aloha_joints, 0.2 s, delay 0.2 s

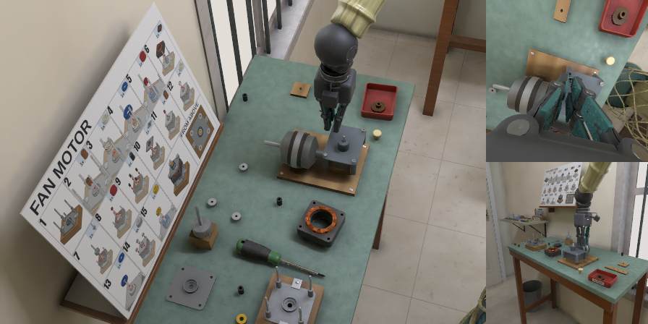R joints 117 33 43 112 -77 -54 -26, 682 -144 122, 0 0 -100, -100 -1 0, 8. Torso joints 718. Camera 446 786 1278, 27 -53 -80, -93 -34 -9
[2.042, 0.582, 0.759, 1.947, -1.349, -0.951, -0.453, 0.07, 0.718]

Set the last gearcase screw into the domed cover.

[2.036, 0.579, 0.754, 1.944, -1.353, -0.944, -0.453, 0.05, 0.718]
